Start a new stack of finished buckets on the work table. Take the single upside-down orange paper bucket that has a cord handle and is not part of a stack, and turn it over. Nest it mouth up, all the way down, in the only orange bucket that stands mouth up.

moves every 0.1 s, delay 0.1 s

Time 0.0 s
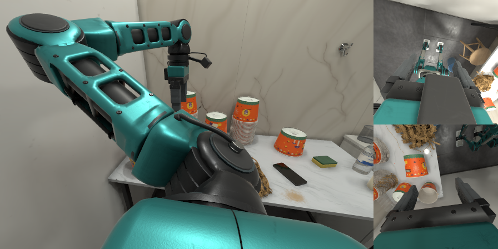C526 R495540372500600500484500401094e449498316 L426545241500600500516500599094e421501169

hold
R500500501500499500500
R500500504500497500500
R499500509501492500500
R498500515502486500500
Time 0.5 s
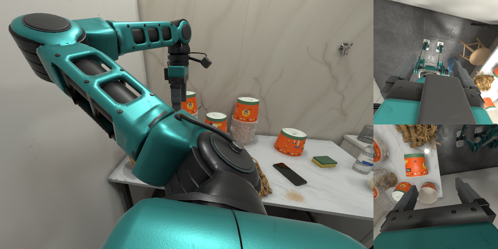C526 R495540373500600500487500401094e449498316 L426545241500600500516500599094e421501169

R498500522502481500500e506500511
R497501527502476500500e508501515
R495502532503472500500e511500516
R493502536504467500500e513499516
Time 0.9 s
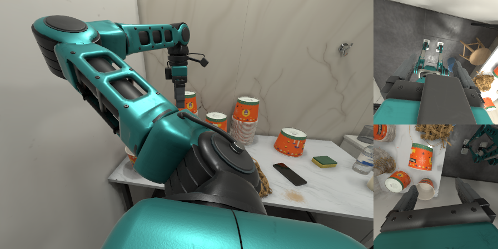C526 R493541384499600503519503402094e452498321 L426546241500600500516500599094e421501168

R490503539505463500500e515499518
R487504541506460501500e516499519
R485504543507458501500e518500520
R483504543509456502500e519501520
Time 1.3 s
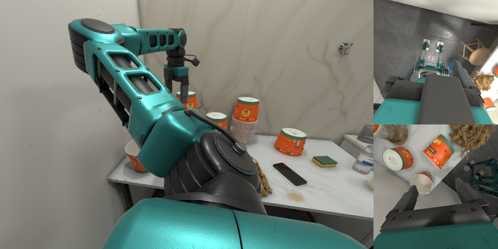C526 R488542401495599509570510429094e459497329 L426545241500600500516500599094e421501168

R480504542510455502500e520503520
R477504540511455503500e522503519
R476502538513456503500e522504518
R476500534515458503500
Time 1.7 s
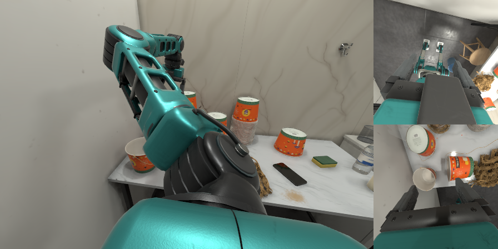C526 R479544419483597516598519492094e468498339 L426545241500600500516500599094e421501168

R475498530516460503500
R475496527516462503500
R477494523516466503500
R480493520516470503500
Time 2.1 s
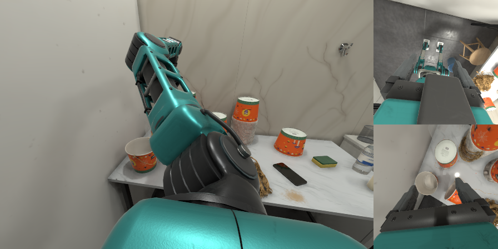C526 R468543432467592523583517552094e477500346 L426545241500600500516500599094e421501168

R482492516515474503500
R486493512513479503500
R489493509511483503500
R491494507509488502500
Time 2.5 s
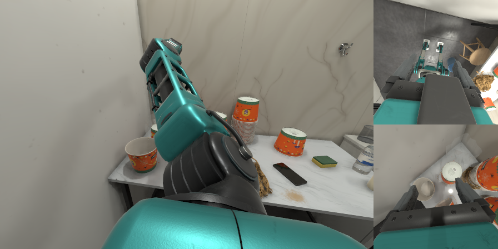C526 R461540438454585527558505582094e484503350 L426545241500600500516500599094e421501168

R494497504506493501500
hold
R500499501500499500500
hold
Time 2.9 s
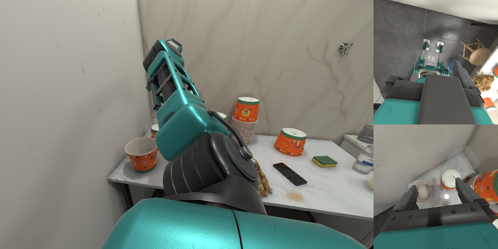C526 R459538440450582528549500587094e486504351 L426545241500600500516500599094e421501168

hold
hold
R499501499 L500501500
R500506500e496505499 L500506500e500505500
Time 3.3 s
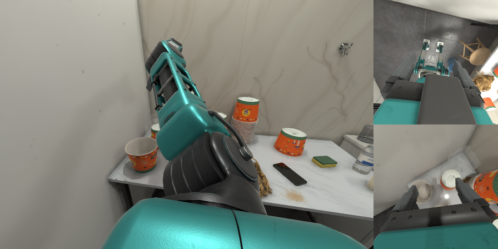C526 R459538440450582528549500587094e487505352 L426545241500600500516500599094e421501169

R500512500e498512499 L500512500e500512500
R500518500e499517499 L500517500e500518500
R500521500e498518499 L500521500e500520500
R500523500e497518499 L500523500e499520500
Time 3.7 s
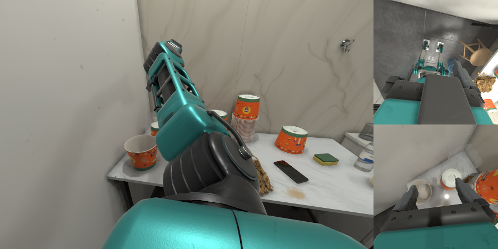C526 R459539440450582528549500587094e486504352 L426546241500600500516500599094e421501168

R500520500e498517499 L500520500e500519500
R500517500e500517499 L500517500e501517500
R500517500e500518499 L500517500e501518500
R500517500e500518500 L500517500e500518500
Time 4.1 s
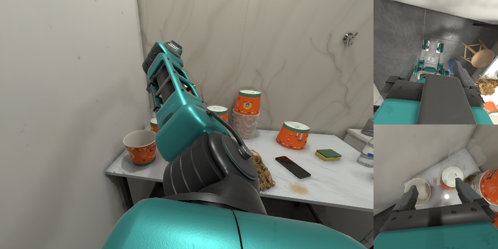C526 R459540440450582528549500587094e486504351 L426547241500600500516500599094e421501168

R500518500e500517500 L500517500e500518500
R500518500e500517500 L500518500e501517500
R500517500e500518500 L500518500e501517500
R500516500e500518500 L500517500e501518500
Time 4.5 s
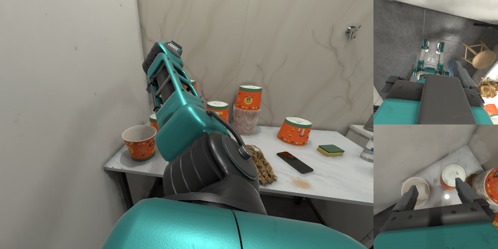C526 R459540440450582528549500587094e486504351 L426548241500600500516500599094e421501168

R500518500e500518500 L500518500e500519500
R500518500e500518500 L500517500e500518500
R500518500e500518500 L500517500e500518500
R501518500e500518500 L500517500e501518500
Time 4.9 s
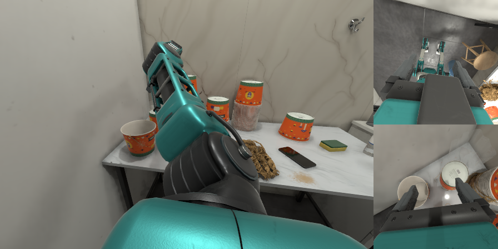C526 R459540440450582528549500587094e486504351 L426547241500600500516500599094e421501168

R500518500e500518499 L500519500e501518500
R500518500e500518500 L500519500e500518500
R500517500e500518500 L500518500e500518500
R500516500e501517500 L500515500e501517500
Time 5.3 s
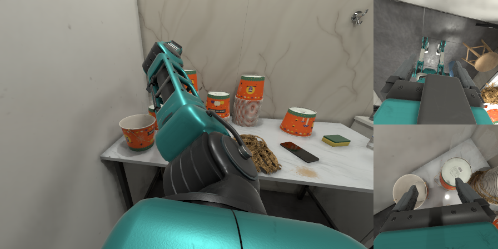C526 R459540440450582528549500587094e486504351 L426547241500600500516500599094e421501168

R500512500e503517500 L500511500e502515501
Re504510500
hold
hold
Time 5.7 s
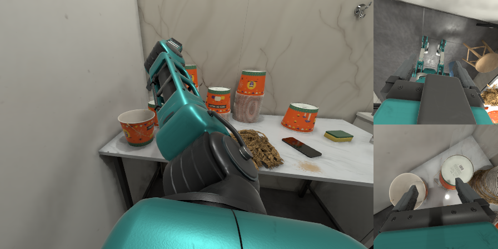C526 R459538440450582528549500587094e487505352 L426545241500600500516500599094e421501168

hold
hold
R499509501501500501460
R499517502501500501460
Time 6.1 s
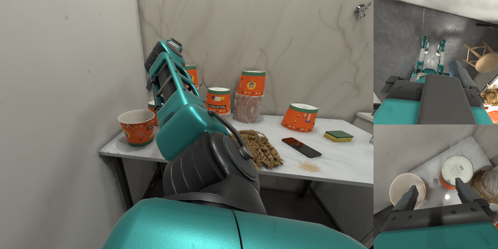C526 R459539440450582528549500587094e487505352 L426545241500600500516500599094e421501169

R498522502501500501460
R498524502
R498526502501500501460
R499529503501501502460
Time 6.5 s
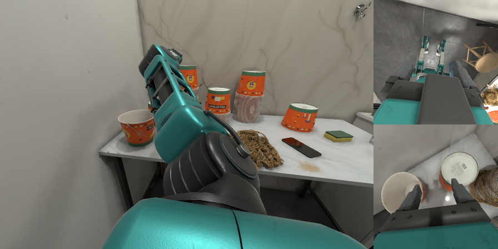C526 R458549441449581529549500587070e483506351 L426545241500600500516500599094e421501169

R498531502501501502460
R499532502501500502463
R500534501
R502536500501500501500
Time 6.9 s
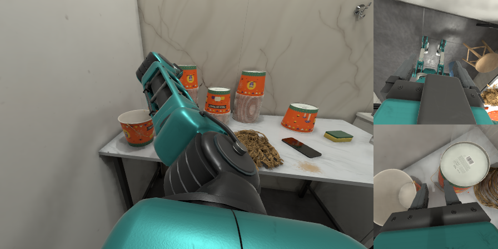C526 R458563442446579531550500587034e481510352 L426545241500600500516500599094e421501168

R502538499501500501500
R502540499
R497538501
R490534502
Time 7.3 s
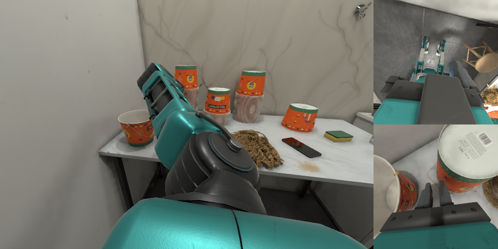C526 R458580441446578531550500587020e480517353 L426545241500600500516500599094e421501168

R489530502
R489527503
R486521506
R482517511
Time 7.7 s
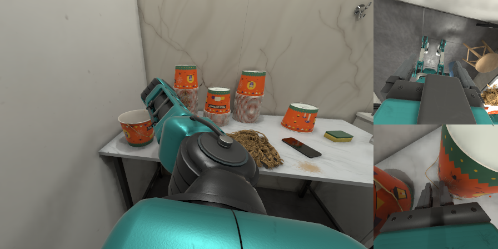C526 R453593443446578531550500587020e481527355 L426545241500600500516500599094e421501168

R483513510
R492510505
R498506500500500500500
R503505497499499498500
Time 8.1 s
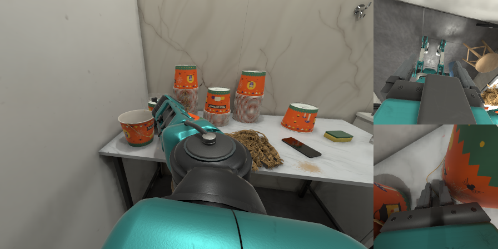C526 R447597446446578531550500587020e486539357 L426545241500600500516500599094e421501169

R507505494498496495500
R513506488496494492500
R517506486496493490500
R520506485495493488500e491495497
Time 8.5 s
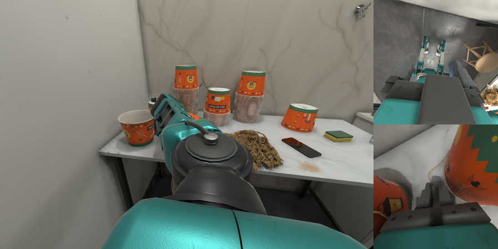C526 R450598443449582526544499590020e486538357 L426545241500600500516500599094e421501169

R521506484495493487500
R521506484495492488500
R521506485495492488500
R522507484495493488500
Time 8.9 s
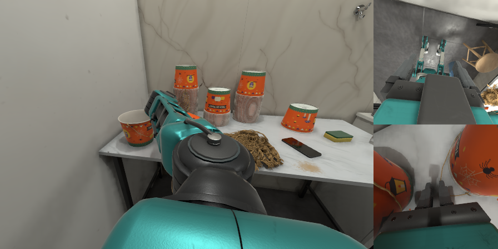C526 R455598437459590517534498594019e482535356 L426545241500600500516500599094e421501169

R522506484495493488500
R523507484495493488500
R521507489495494489500
R515508501497496493500
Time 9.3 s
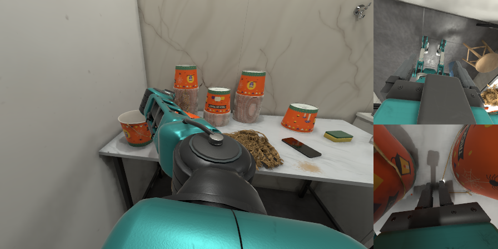C526 R462598431471595508524499597020e478533355 L426545241500600500516500599094e421501169

R512507508498499496480
R511507508
hold
hold
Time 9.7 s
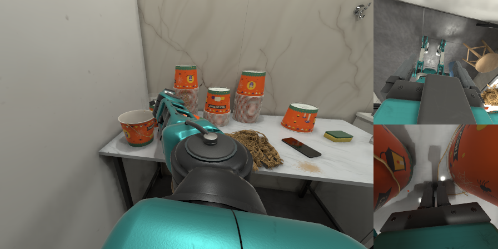C526 R463599433474596506521500598008e487537358 L426545241500600500516500599094e421501169

hold
hold
hold
hold
R507494505501508501500
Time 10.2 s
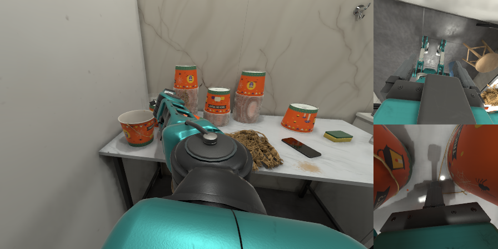C526 R464599433475597506522500598000e487537358 L426545241500600500516500599094e421501169

R510482510501515503500
R510473512501517504500
R513472515502517504500
R513475517503515504500
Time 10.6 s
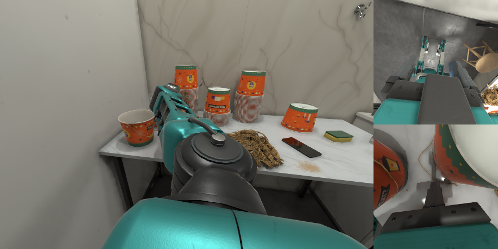C526 R468590437472595513542500591000e485532357 L426545241500600500516500599094e421501169

R514477516503513505500
R514478515503511505500
R512479513503509504500
R507488507502505503500
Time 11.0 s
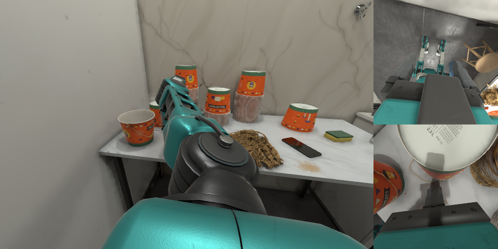C526 R474580444469592522558500581000e490527358 L426545241500600500516500599094e421501168

R502496502
hold
hold
R490507492501494500520
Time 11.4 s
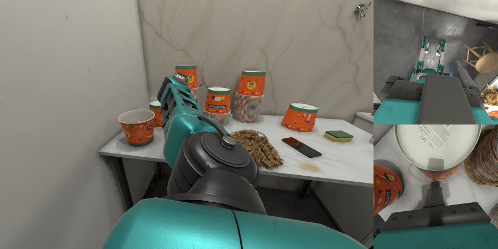C526 R475578445468592524560500580000e491525358 L426545241500600500516500599094e421501168

R480515484501487501500
R476520483501485501500
R479524486500486501500
R480526490500489501500
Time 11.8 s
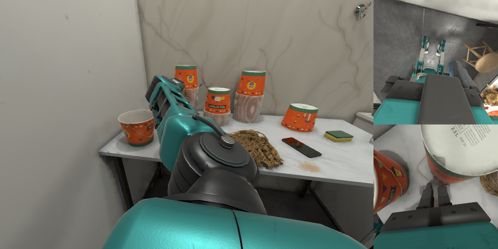C526 R467585439463591519545500589019e483525356 L426545241500600500516500599094e421501168

R482526494500492501500
R484523499500495501500
R488519503
R493513503
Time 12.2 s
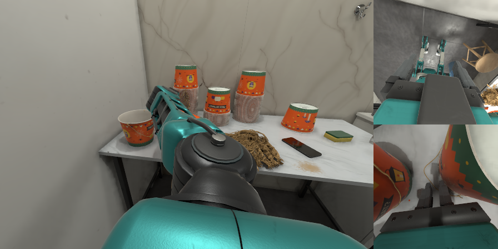C526 R459595437460590515535500594020e483532356 L426545241500600500516500599094e421501168

R498509501
R502505498500500498500
R505504495498500496500
R510504491497501493500
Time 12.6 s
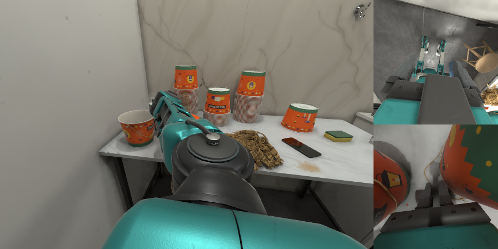C526 R458598438461591516536499593019e485536357 L426545241500600500516500599094e421501169

R514504488496501491500
R516504488496501491500
R517504488497501491500
R516505487496500490500
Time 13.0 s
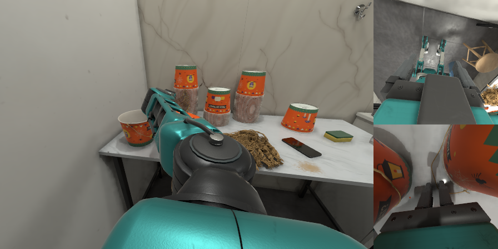C526 R462598433471595511536500593019e479533355 L426545241500600500516500599094e421501169

R515505488496500491500
R516505488496500491500
R515504490496500492500
R512504497497498493500
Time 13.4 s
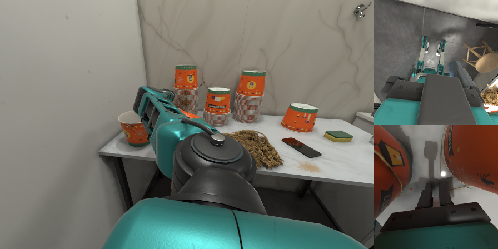C526 R466599429482598507536500593019e474531353 L426545241500600500516500599094e421501169

R509504504498495494500
R508504506498492494500
R506505505498490494500
hold
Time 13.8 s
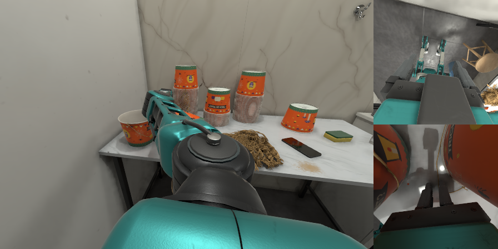C526 R469599429490599502527501596019e479535355 L426545241500600500516500599094e421501169

hold
R502504502501499499500
hold
hold
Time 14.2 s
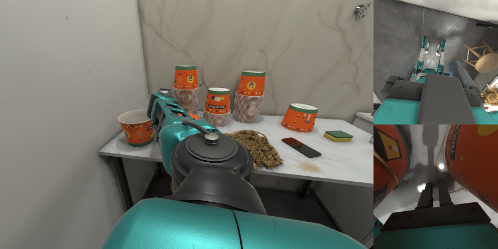C526 R469599430492600502523500597019e482536356 L426545241500600500516500599094e421501169

R503504504500500500495
R503504505500500500481
hold
hold
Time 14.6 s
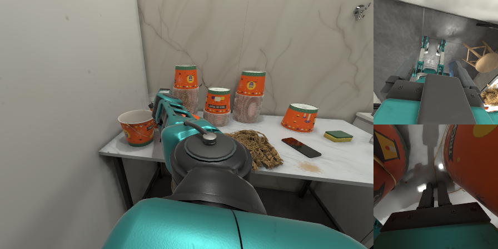C526 R469599430492600502523500597011e486538357 L426545241500600500516500599094e421501169

hold
hold
hold
R501502501500502501500
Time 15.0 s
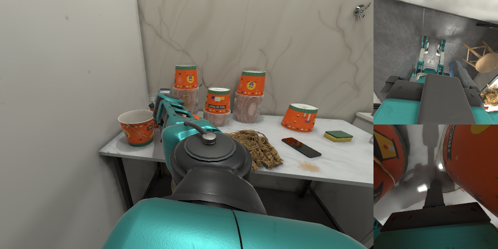C526 R469599431492600502523500597000e486538358 L426545241500600500516500599094e421501169

R502492504501507503500
R505479508503513506500
R507472511503516508500
R510473515503516508500
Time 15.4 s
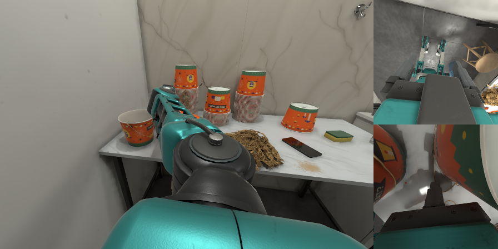C526 R471593433486599506536500593000e483533356 L426545241500600500516500599094e421501169

R513477518504514507500
R513478518504513506500
R513478517504512506500
R512481514504510506500
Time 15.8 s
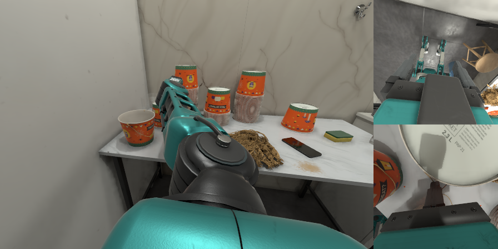C526 R476583440478596515555500583000e490528358 L426545241500600500516500599094e421501169

R506488508503506504500
R502496503
hold
hold
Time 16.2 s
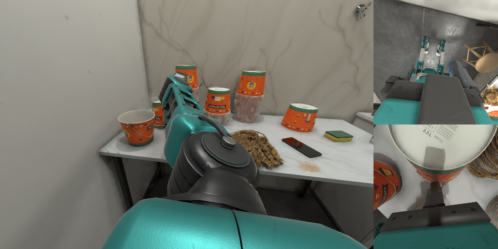C526 R478578443475595520562500579000e492526359 L426545241500600500516500599094e421501168

hold
hold
hold
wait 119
R502492502502502502500
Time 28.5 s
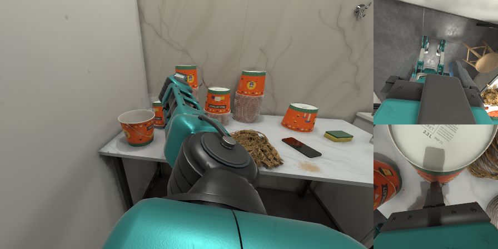C526 R478578443475595520561500579000e492526359 L426545241500600500516500599094e421501168

R505483503503504504500
R505480502504505505500
R504482501504505504500
R503485499503504503500
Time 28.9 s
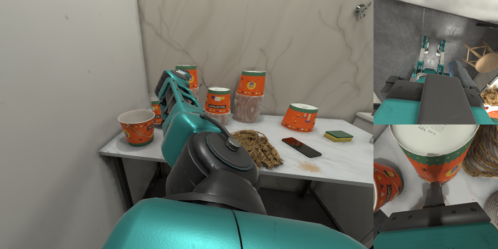C526 R480573444471592525565500576000e489520357 L426545241500600500516500599094e421501169

R503486499502503502500
R501481500502503502500
R500475500502504502500
R499472499502504502500
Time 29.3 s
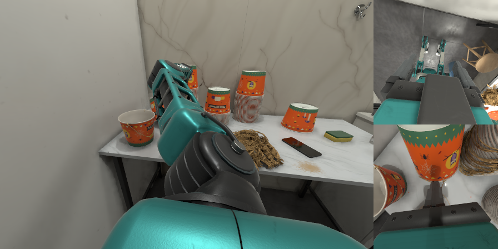C526 R481565444469590530569500572000e486514355 L426545241500600500516500599094e421501168

R499473500502504502500
R497472501502503502500
R497473502502503501500
R497479505502504501500
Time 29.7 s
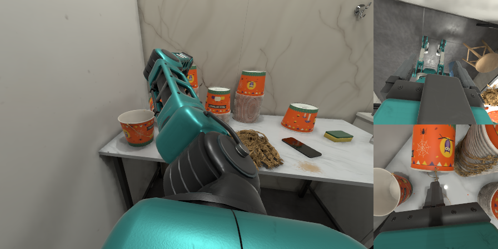C526 R481553444468588535573500568000e485508352 L426545241500600500516500599094e421501168

R496486507502504502500
R496489509502504502500
R495488510503503502500
R495488511505503503500
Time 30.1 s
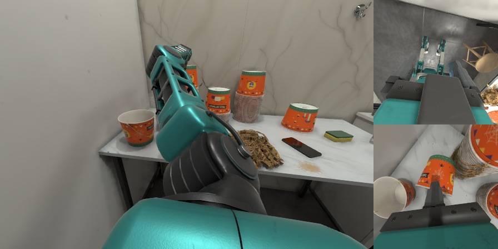C526 R479545447468586539577500563000e487506352 L426545241500600500516500599094e421501168

R494488511506504505500
R487485512508503507500
R481484514509503507500
R478484514509503506500
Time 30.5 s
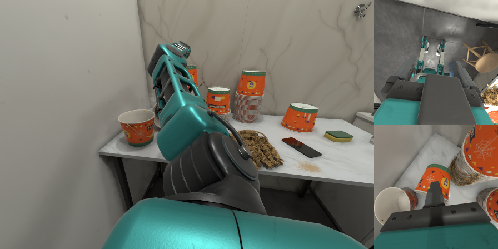C526 R475539451464580548580500560000e488506352 L426545241500600500516500599094e421501168

R476485514509503506500
R476484515510503506500
R476485516510504506500
R477488514509504506500
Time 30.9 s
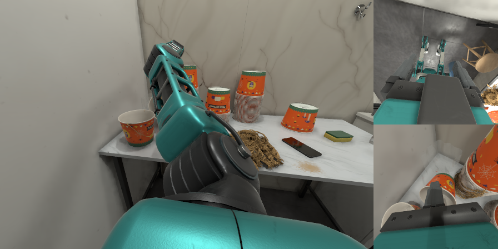C526 R465532458459569561583500556000e486506352 L426545241500600500516500599094e421501168

R480492513509503506500
R486502511509502506500
R493515508508502504500
R498524506505501502500
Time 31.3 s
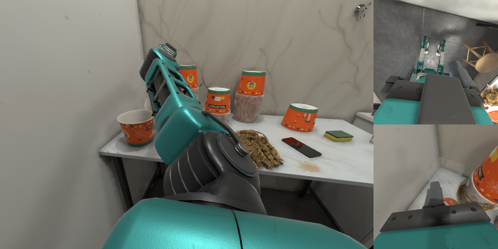C526 R456530464457556571586500552000e482508351 L426545241500600500516500599094e421501168

R499527505
R499527505501500501500
R498525505
R499523505501500501500
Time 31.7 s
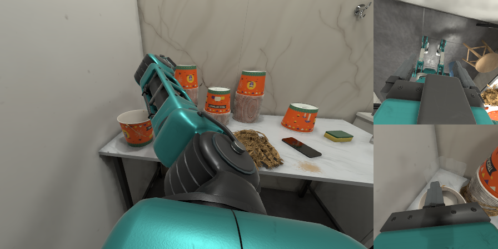C526 R455541466456551574586500551000e479512352 L426545241500600500516500599094e421501168

R498521505
R498519505501500500500
R497518506
R497518506501500501500
